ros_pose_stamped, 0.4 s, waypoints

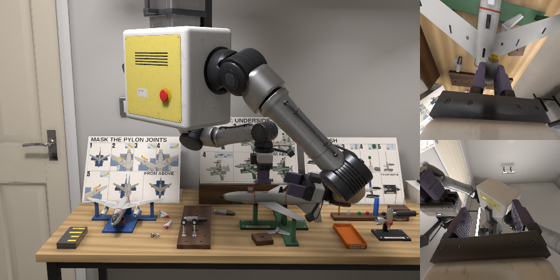R 290 -224 222, -68 70 21, -73 -67 -14, 78. L 341 -73 191, -1 0 -100, -70 -71 0, 20. Base. Camera -791 -967 643, 68 70 -21, 72 -69 0
right_pose: {position: {x: 0.2900, y: -0.2243, z: 0.2222}, orientation: {x: -0.594, y: 0.200, z: 0.695, w: 0.352}}
right_gripper: {position: 0.0781}
left_pose: {position: {x: 0.3407, y: -0.0730, z: 0.1912}, orientation: {x: 0.926, y: -0.378, z: -0.002, w: 0.001}}
left_gripper: {position: 0.0204}
base: {forward: 0.0000, left: 0.0000, turn_left: 0.000}

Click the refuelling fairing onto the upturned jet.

right_pose: {position: {x: 0.2903, y: -0.2246, z: 0.2223}, orientation: {x: -0.595, y: 0.201, z: 0.695, w: 0.352}}
left_pose: {position: {x: 0.3504, y: -0.0717, z: 0.1798}, orientation: {x: 0.926, y: -0.377, z: -0.001, w: 0.002}}
left_gripper: {position: 0.0000}
base: {forward: 0.0001, left: -0.0001, turn_left: 0.000}
